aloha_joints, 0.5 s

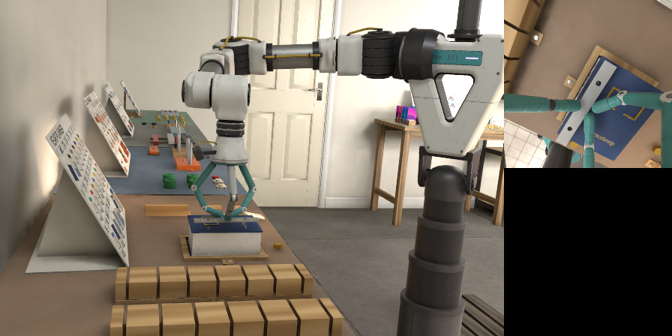R joints 83 67 -94 98 -95 77 -14, 494 -334 863, 2 1 -100, -71 -71 -2, 14, tips 0 -17 166, 11 7 166, -7 7 168. Torso joints 370. Base. Camera 1400 330 1222, -82 -54 -19, -56 82 6
[1.449, 1.168, -1.639, 1.703, -1.660, 1.352, -0.241, 0.08, 0.000, -0.017, 0.166, 0.011, 0.007, 0.166, -0.007, 0.007, 0.168, 0.370, 0.000, 0.000, 0.000]

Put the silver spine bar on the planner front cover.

[1.401, 1.243, -1.631, 1.769, -1.692, 1.203, -0.258, 0.00, 0.000, -0.013, 0.164, 0.011, 0.005, 0.165, -0.007, 0.002, 0.166, 0.370, 0.000, 0.000, 0.000]
